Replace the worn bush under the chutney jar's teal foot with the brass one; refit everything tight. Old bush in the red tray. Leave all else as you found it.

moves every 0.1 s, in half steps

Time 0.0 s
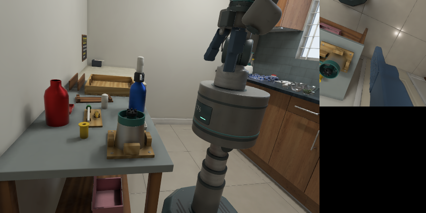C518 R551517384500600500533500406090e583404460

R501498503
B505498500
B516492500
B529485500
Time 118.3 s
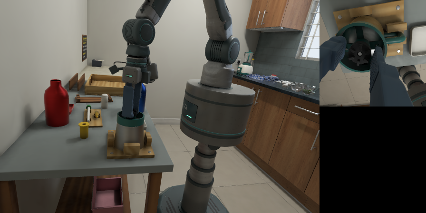C518 R486563404501600500512500599045e530424446

R490498501500438500500
R494498498500460500500
R498498498
R502498498500496502479
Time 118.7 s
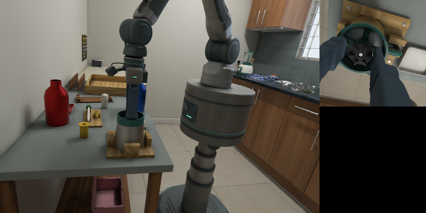C518 R485563404501600500480500598045e529425445

hold
R502496500
hold
hold
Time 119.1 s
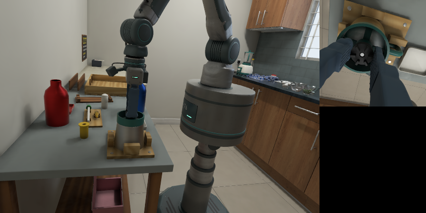C518 R485563403500600500480500598034e530425445

hold
hold
hold
R504496503498518500500
R507496504498540500500
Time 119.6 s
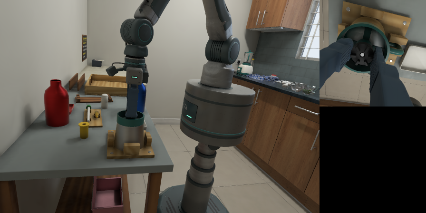C518 R485563404500600500489500599034e530425445

R512496502500564500500
R514496501500580500500
R514496497500596500500
R515496494500606500500
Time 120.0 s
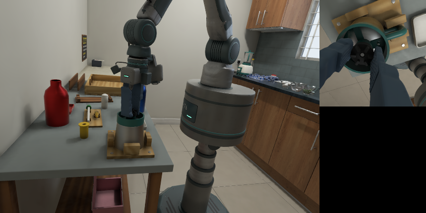C518 R487563403500600500540500592034e531424445

R514496492500610500500
R513496491498610501500
R508496488500610500500
R506496487500612500500
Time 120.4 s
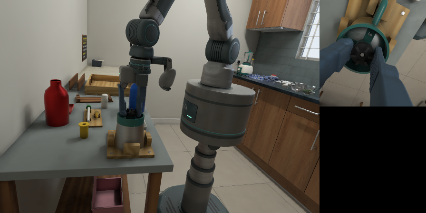C518 R490563400501600500597499524034e532424444

R503496486500612500500
R500498486500612502500
R497496486500610502500
R494496487500610500500
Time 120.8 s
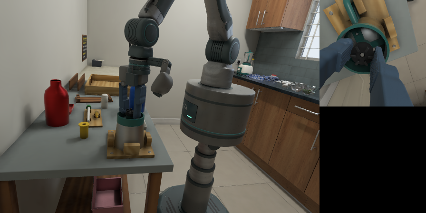C518 R489563397500600500584500445034e532425442

R490496489498612501500
R488496494500612503500
R487496497500610503500
R487496500502610501500
